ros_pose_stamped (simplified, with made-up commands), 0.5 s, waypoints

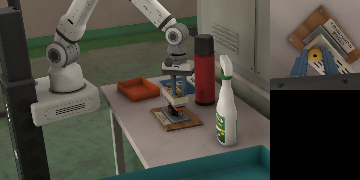R 360 -430 929, -1 0 -100, -65 76 0, 26. Camera -471 -1783 1553, 40 84 -36, 89 -46 -8
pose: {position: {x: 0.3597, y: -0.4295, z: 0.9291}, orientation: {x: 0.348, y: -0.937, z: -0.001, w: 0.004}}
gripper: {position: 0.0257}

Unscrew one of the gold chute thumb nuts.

pose: {position: {x: 0.3615, y: -0.4304, z: 0.9311}, orientation: {x: 0.797, y: -0.603, z: -0.004, w: 0.004}}
gripper: {position: 0.0179}
